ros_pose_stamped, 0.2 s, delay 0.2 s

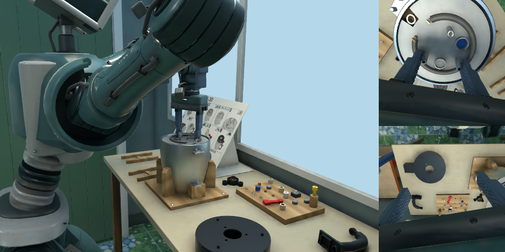R 218 -244 1163, 3 1 -100, -22 97 0, 110. L 381 41 976, -1 0 -100, -50 87 1, 62. Base. Camera -63 -829 1207, 45 87 -21, 89 -46 1
right_pose: {position: {x: 0.2180, y: -0.2440, z: 1.1631}, orientation: {x: -0.112, y: 0.994, z: 0.003, w: 0.017}}
right_gripper: {position: 0.1100}
left_pose: {position: {x: 0.3813, y: 0.0408, z: 0.9757}, orientation: {x: 0.257, y: -0.966, z: -0.003, w: 0.006}}
left_gripper: {position: 0.0622}
base: {forward: 0.0000, left: 0.0000, turn_left: 0.000}

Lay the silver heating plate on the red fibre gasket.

right_pose: {position: {x: 0.2180, y: -0.2441, z: 1.1631}, orientation: {x: -0.112, y: 0.994, z: 0.003, w: 0.017}}
left_pose: {position: {x: 0.3813, y: 0.0409, z: 0.9688}, orientation: {x: 0.257, y: -0.966, z: -0.003, w: 0.006}}
left_gripper: {position: 0.0573}
base: {forward: -0.0002, left: -0.0001, turn_left: 0.000}
